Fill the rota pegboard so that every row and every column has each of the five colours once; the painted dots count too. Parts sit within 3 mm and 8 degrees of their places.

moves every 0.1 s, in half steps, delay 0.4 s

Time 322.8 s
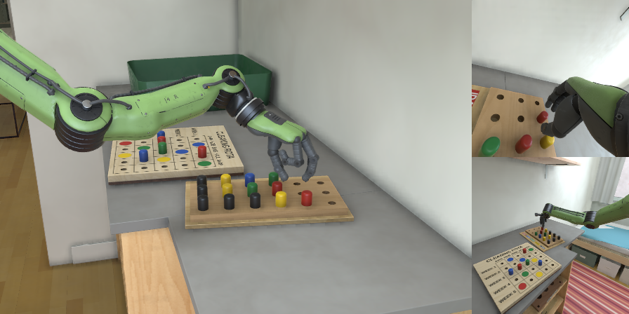C521 R528606502520598491589478460032t514523624i524570625m507570626r490540566e432568478

hold
hold
hold
hold
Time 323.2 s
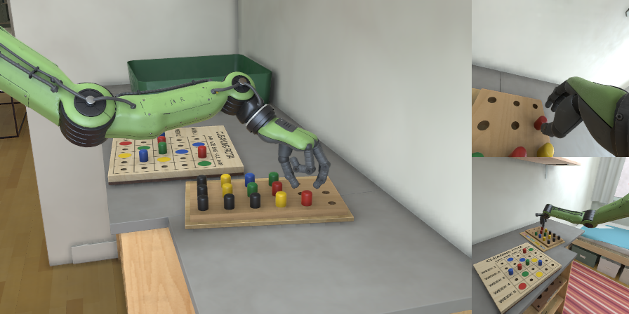C521 R531608500520598491589478460032t514523624i524570625m507570626r490540566e432568479

hold
R504502503500498500500
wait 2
R502504502500500500500
hold
R501512504500498500500
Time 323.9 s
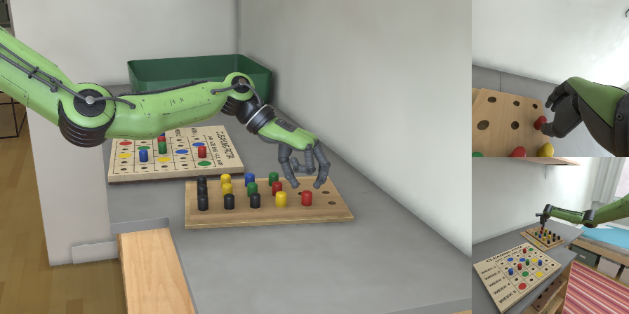C521 R531607500521597491589478461032t514523624i524570625m507570626r490540566e432568479

R501524504500496500500
R500536502500494500500t501505500i500495500m500494500
R502536502500494500500
R502530502500494500500t500505500i500495500m500494500
R502518502t500505500i500495500m500495499
R502510502t500504500
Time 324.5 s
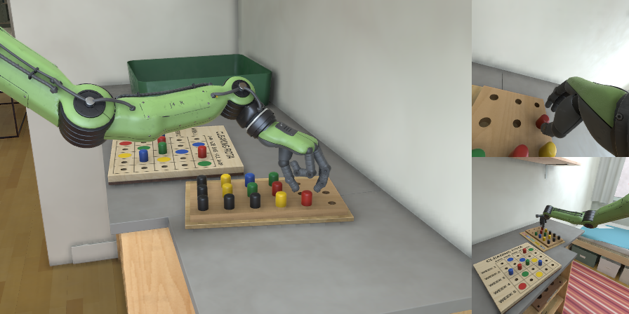C521 R531611500521597492590478463030t515524624i524569625m507569626r490540566e432569479

Rt500501500i499499500
Rt500504498i499499499m499497498r500500499
Rt501509497i499497499m499495498r500500497
R501500504t501510497i499496499m499495498
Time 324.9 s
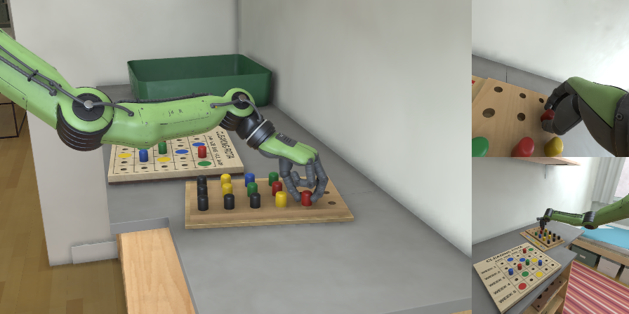C521 R531615500521597492591478466017t515530625i524562625m507562625r490540566e431570480

R501492504500502500500m500495499r500500497
R502476502500506500500t500509498i500496499r500500497
R500458502500510500500t500508498
R488450513500510500500t500506499i500498499m500496499r500500497
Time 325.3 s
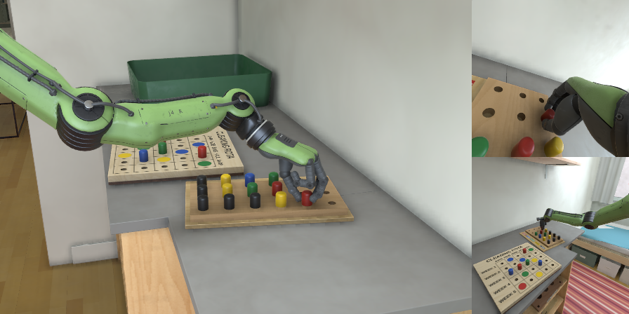C521 R531615500521597492591478466016t515531624i523562625m506562625r490540564e431570480

R470450528500508500500
R447460548500502500500r500501497
R429476561500494500500t500507498
R420492570498486500500t500509497i499497499m500495498r500501498
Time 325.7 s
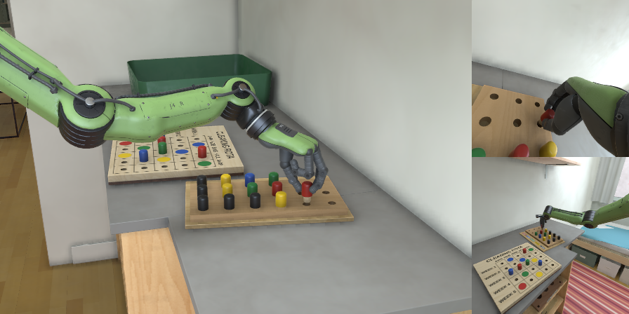C521 R530607500520597491589478461015t515531624i524561625m506561625r490540560e432568479

R418500574500480502500t500510497i499496499r500501498
R415504576500476502500
R415506576500472502500r500501499
R415506576500468500500
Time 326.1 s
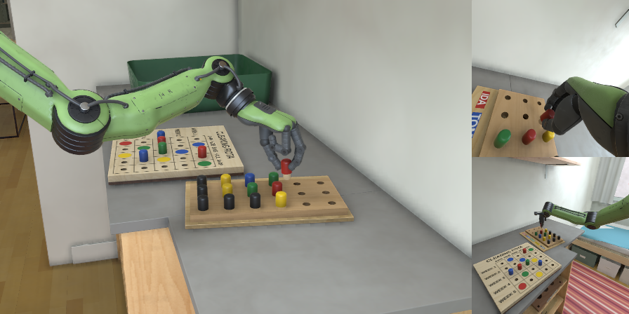C521 R517600511521597492590477464015t515531624i523561625m506561625r490541557e429572475

R415506576500464500500
R415508576500462500500
R418506574500462502500
R418506574500462502500
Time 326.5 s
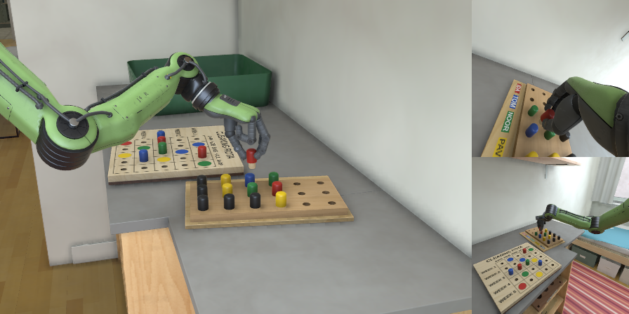C521 R498600527523597496596477485015t515531624i523561625m506561625r490543556e423578473

R420508572500462502500
R423512566502464500500t499508498i500497499
R429518561502466500500t499507498i500498499m500496498
R441526551500470500500
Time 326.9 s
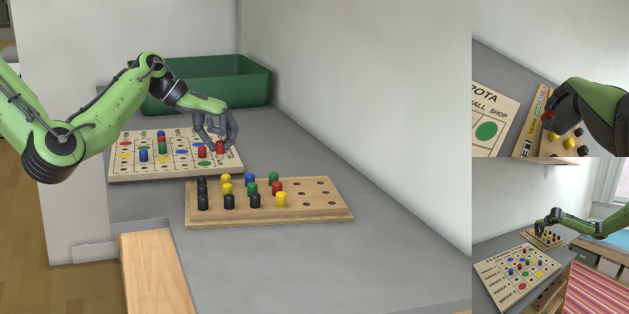C521 R483600540523597501597477508015t515531624i523561625m506561625r490543556e416585474

R454534540500476500500
R470536528500484500500t500507498
R484532516500490502500
R493522507
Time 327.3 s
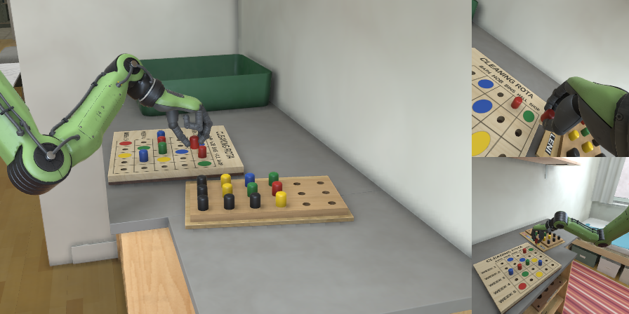C521 R469603551522597507592477531015t515531624i524561624m507561625r490543556e407591478

hold
Rt501508498m499495498
hold
Rt501509498i499497500
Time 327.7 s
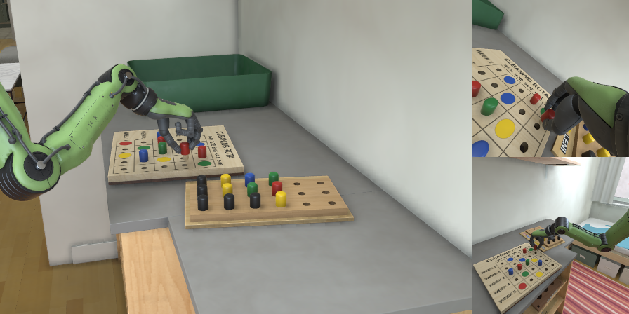C521 R465608555521598508590478539015t514531624i524561624m507561625r490543556e403594479

Rt500509498
R497504504
R496504503t500509497i500496499m500494498
hold
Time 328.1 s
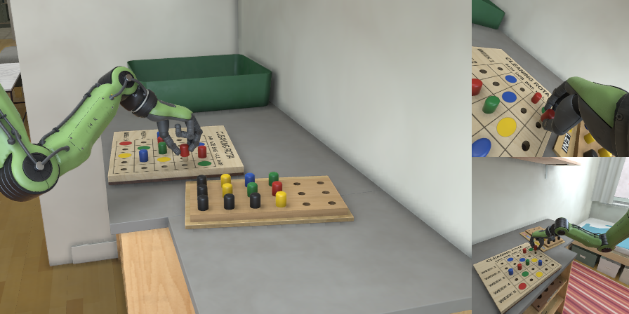C521 R465608555520598508590478538015t515531624i523561625m506561625r490543556e403594479

hold
hold
R498508502
R496512501500498498500
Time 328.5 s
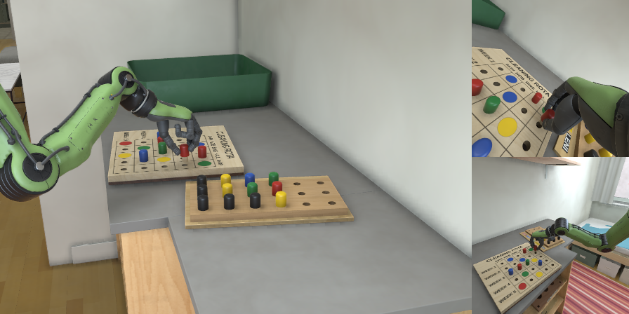C521 R465608555520598509590478539015t515531624i524561625m506561625r490543556e402594479

R496516501
R498514502500498500500
R500514502
R497516504500498500500
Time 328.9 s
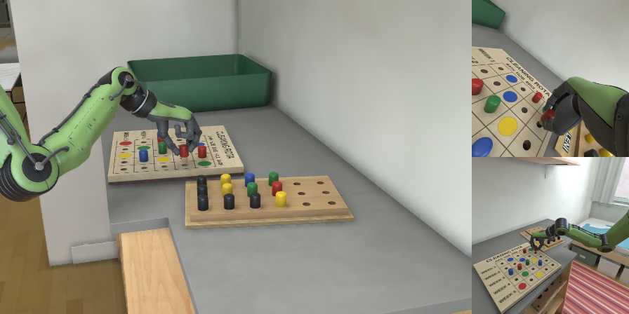C521 R465609555520598509589478539015t515531624i524561625m506561625r490543556e402595478

hold
R498506502
hold
hold
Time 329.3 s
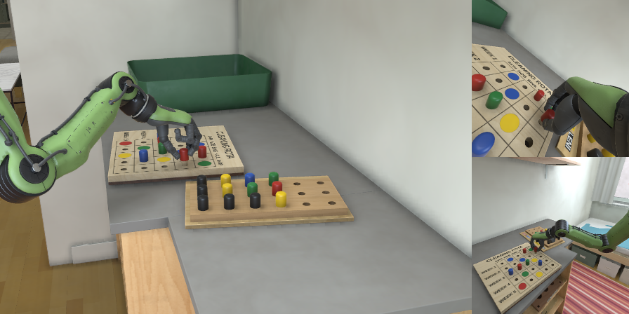C521 R465612555520598509589478540015t515531624i524561625m506561625r490543556e401595478

R498510502
R499516504500498500500t500508498m500496499
R499516504t500503500i500499500m500498500
R498512502t500499500i500501500m500501500
Rt500498500i500502500m500502500
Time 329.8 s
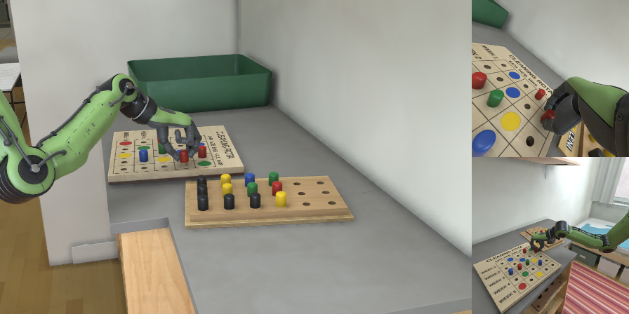C521 R465612555520598509589478540015t515531624i524561625m506561625r490543556e401595477

R498502502t500497500i500504500m500503500
R497492504t500496500i500505500m500504500
R500478502500504500500t500495500i500506500m500506500r500498504
R513462496500512500500i500505500r500499505
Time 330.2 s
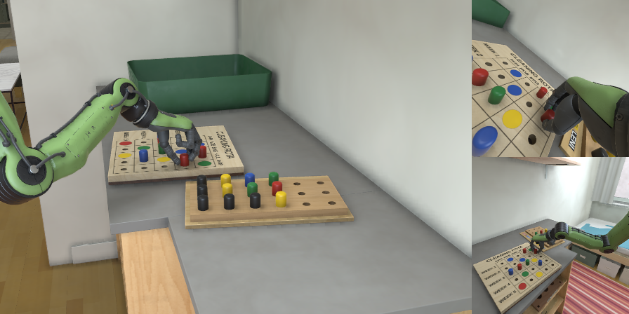C521 R465614555520598509588478541018t515529624i524562625m506563626r490543556e400595477

R532454488500518500500r500499505
R564464476500526500500r500499506
R589482465500532500500t501500500m500501500r500499505
R604494457500534500500
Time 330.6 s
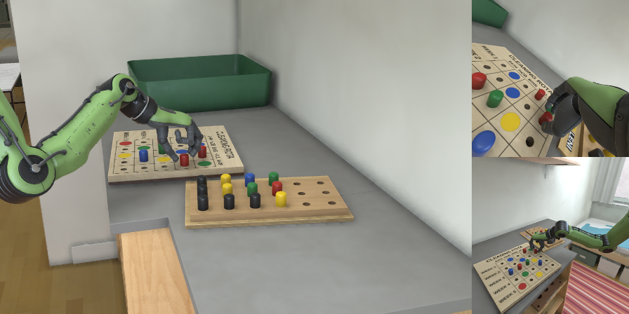C521 R466610554520598509590478538029t514524624i524568625m506568626r490541559e402594478

R607498456500532500500r500500502
R607500456500530500500
R607500454500528498500
R607502454500524498500
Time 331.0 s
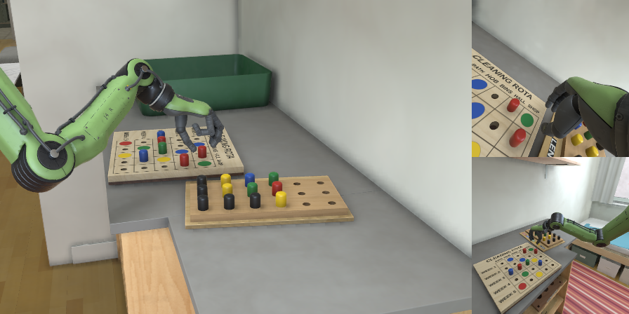C521 R485604546522598504596478516031t515524624i524570625m506570626r490540565e413588480

R607502454500520498500
R601502457498516500500
R594504458498512500500
R579508466500508498500
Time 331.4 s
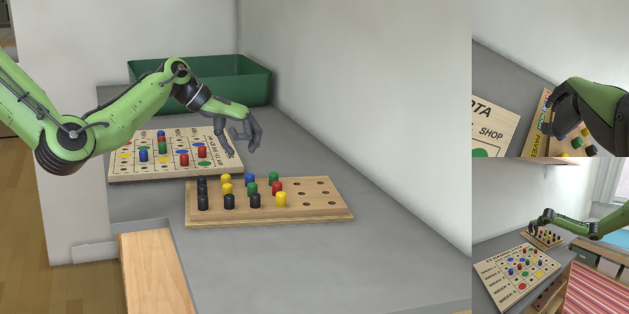C521 R505604538522598500598478499031t515524624i524570625m506570626r490540566e422581483

R562510472500504498500
R541512481
R524512489
R511510495
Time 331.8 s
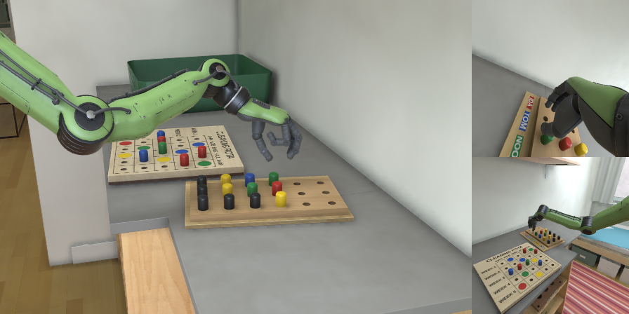C521 R524605530521598498597478490031t515524624i524570625m506570626r490540566e430573489

hold
hold
hold
hold
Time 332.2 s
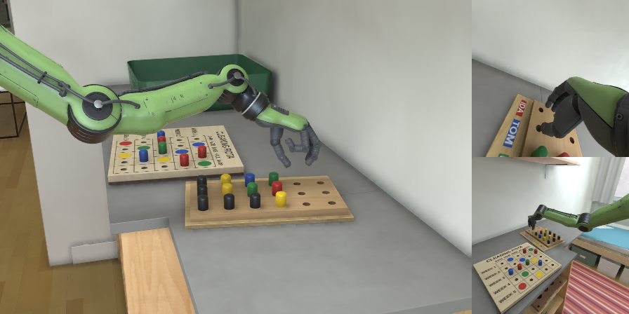C521 R530607527522598497597478489031t515524624i524570625m506570626r490540566e432571492

hold
hold
R503502504
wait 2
R500504502
hold
B496500498
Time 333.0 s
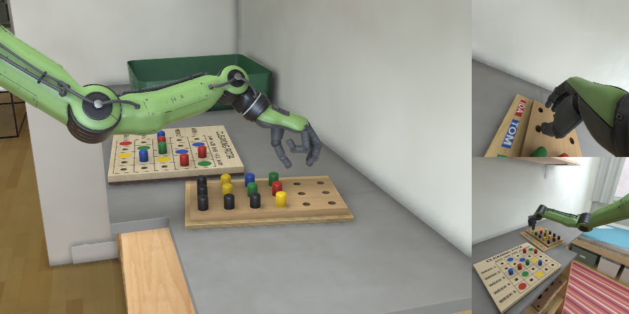C521 R530607527522598498597478489031t515524624i524570625m506570626r490540566e432571492

B483500493
B467500486
B456501480
B457501478
B467501484
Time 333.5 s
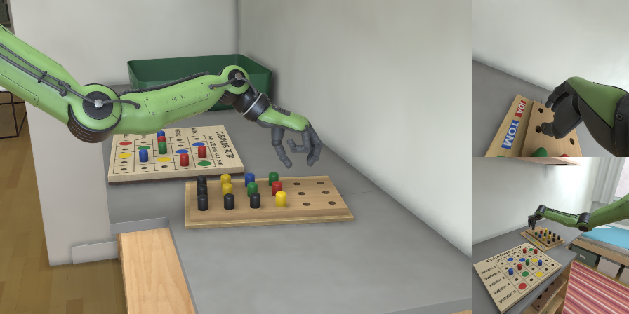C521 R530607526522598497597478489031t515524624i524570625m506570626r490540566e430571490

B483500493
hold
hold
hold
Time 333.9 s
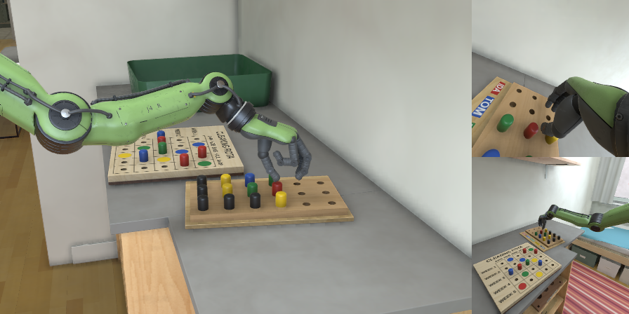C521 R519606501522597497596478484031t515524624i524570625m506570626r490540566e419571471

hold
hold
hold
hold
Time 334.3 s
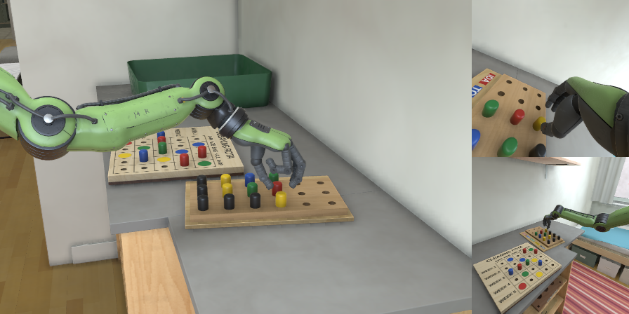C521 R519607499522598496596478484031t515524624i524570625m506570626r490540566e418571470

hold
hold
R500520502500498500500
R500538502500496500500t500503500i500496500m500495499
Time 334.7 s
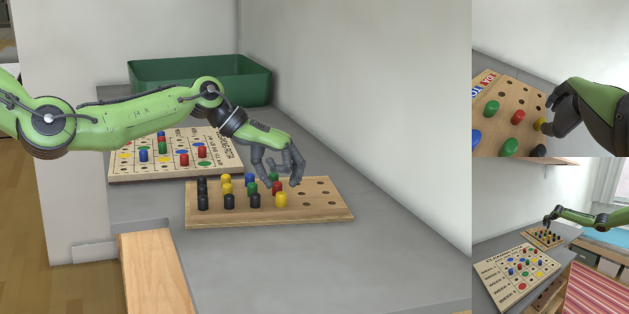C521 R518607499522598496596478484031t515524624i524570625m506570626r490540566e418571470

R500544502500496500500t500504500i500495500
R500534502500496500500m500495500
R500524502t500503500i500495500m500496500
R500514504500498500500t500503500i500495500m500496500
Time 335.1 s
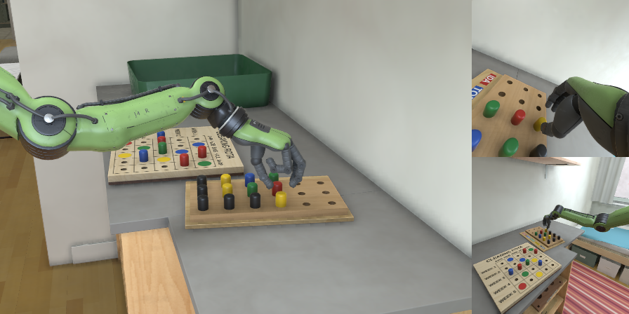C521 R518609499522598496596478485031t515524624i524570625m506570626r490540566e418571470

R502508504t500503500
Rt500504500
Rt500502500
R500502502t500505499i499496499m500498499r500500498
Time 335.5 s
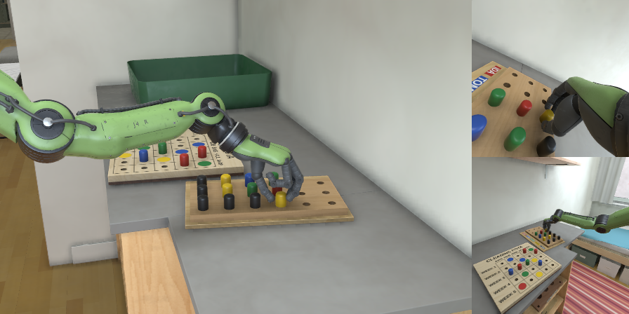C521 R518615498522598497597478487020t515528624i524563625m506564625r490540566e417572470

R500494502t501506498m500497499r500500497
R502482502500502500500t501508498i499494499m500495499
R502464504500506500500m500496499r500500497
R497452508500506500500t501508498i499494498r500500497
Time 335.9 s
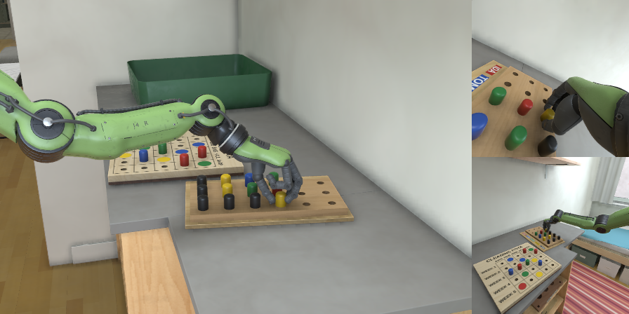C521 R518615499522598497597478487017t515530624i524562626m506562625r490540566e417572470

R486448531500500500500
R474454558500492500500t501509498r500500497
R462470583500482500500
R457486597500476500500i499496499r500501497
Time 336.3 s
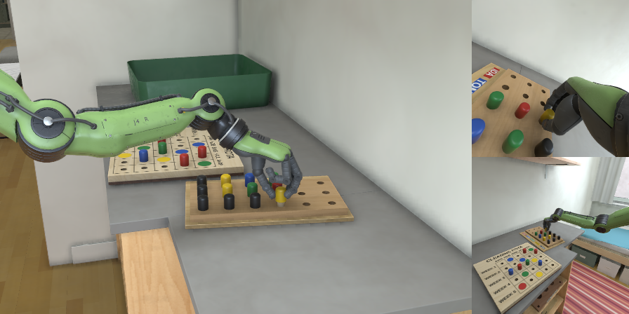C521 R518608499522598496596478484015t515530624i524560626m506560625r490540562e418571470

R452498605500472500500
R452502607500470500500
R452504605500470500500r500501498
R454502605500470500500
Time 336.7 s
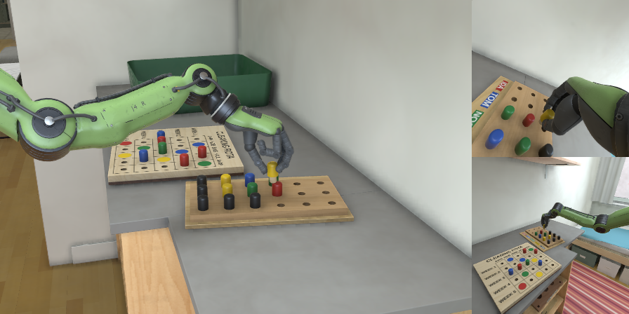C521 R511601514522597499597478495015t515530624i524560625m506560625r490541559e416574473

R452504605500470500500
R452504605500472500500
R452502605502472500500
R452502605500472500500t501507498r500501501
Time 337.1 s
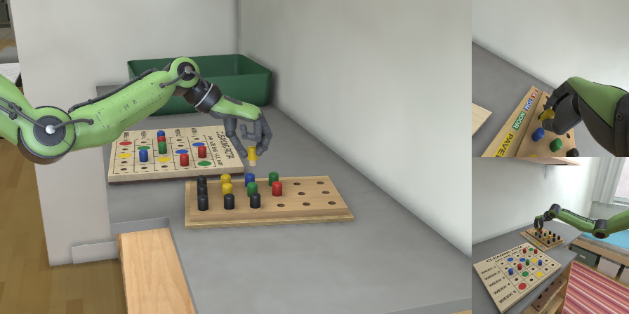C521 R501600535522597503596478515015t515530624i524561626m506560625r490542556e412578483

R450504605500472500500
R452502605500472500500
R450504605500472500500
R450504605500474500500
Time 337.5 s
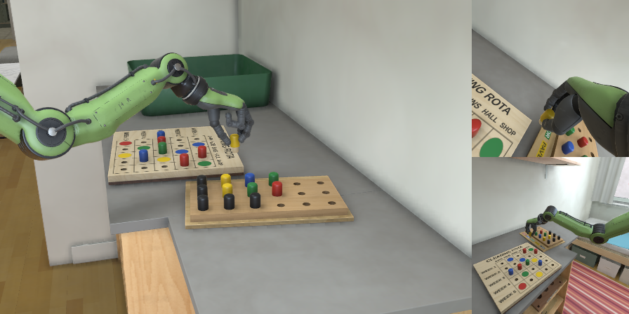C521 R493600553521597507592478532015t515530624i524561626m506560625r490542556e407580494

R451504603502474500500
R453504603500476500500
R455510597500478500500
R457516589500480500500
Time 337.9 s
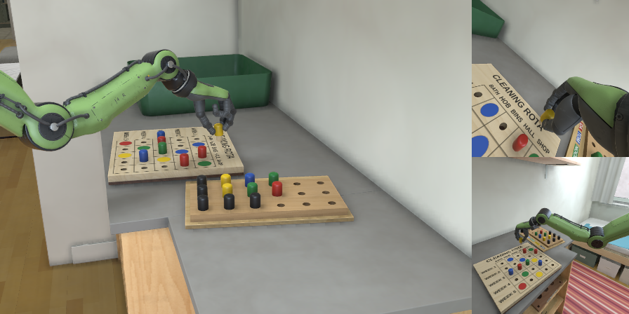C521 R483601574519598511584478550015t515530624i524561626m506560625r490543557e403579507

R467526570500484500500t502509498
R476532550500488500500
R486532527
R493528514502498500500
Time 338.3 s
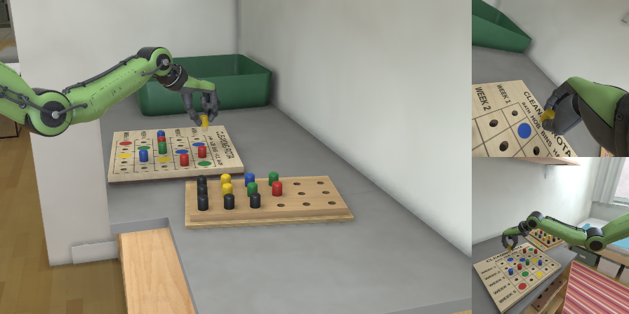C521 R472602597516598515573478565015t515530624i524561626m506560625r490543557e399574520

R498516504
hold
hold
hold
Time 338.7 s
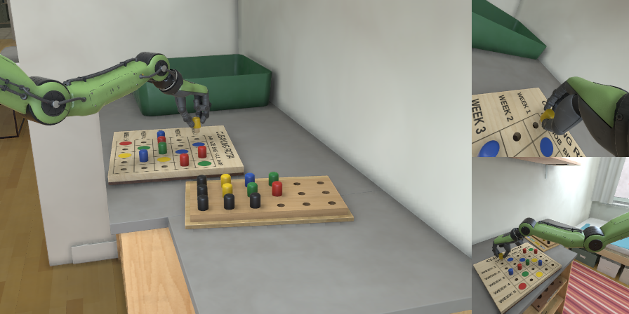C521 R469607604516598515569478569015t516530624i524561626m506560625r490543557e397572524

hold
hold
R500502498
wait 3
R500508500
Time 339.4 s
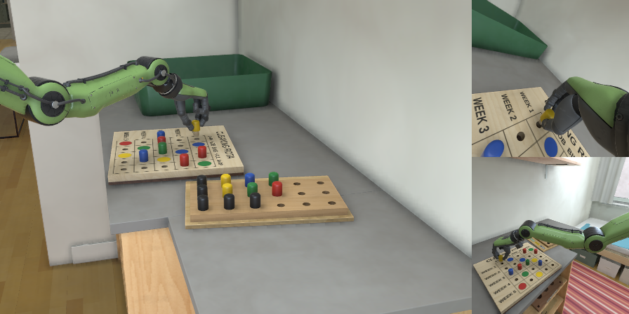C521 R469608604516597516569478569015t516530624i524561626m506560625r490543557e397573523

R500512500
R500514500
R500512502
R500514502
R500514502
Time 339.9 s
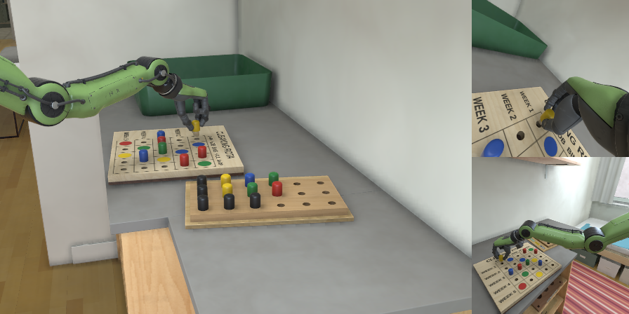C521 R469609603516597516569478569015t516530624i524561626m506560625r490543557e397573523

R500510500t500508498r499500499
hold
hold
hold
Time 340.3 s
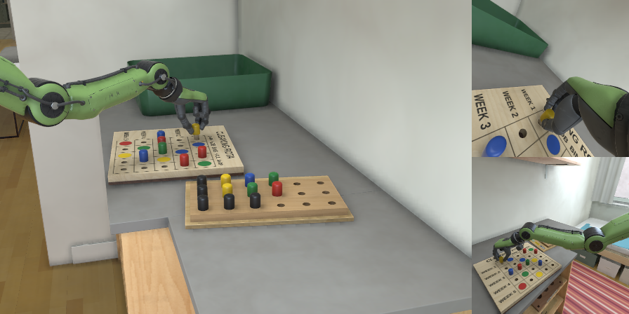C521 R469612603516597516569478569015t516531624i524561626m506560625r490543557e397573523

R500508500
R500514500t501506499i500496499m500498500
R500516500t500502500i500499500m500499500
R500512500t500499500i500501500m500501500
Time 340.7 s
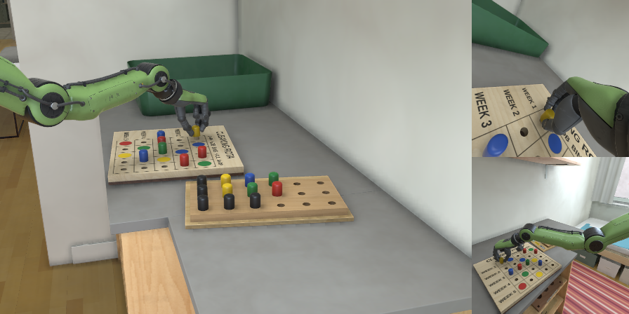C521 R469612603516597516569478569015t515531624i524561626m506560625r489543556e397573523

Rt500498500i499502500m500502500
R500502500t500497500i500503500m500503500
R500490500t500495500i500504500m500504500
R502476498t500495500i500508500m500508500r500498504
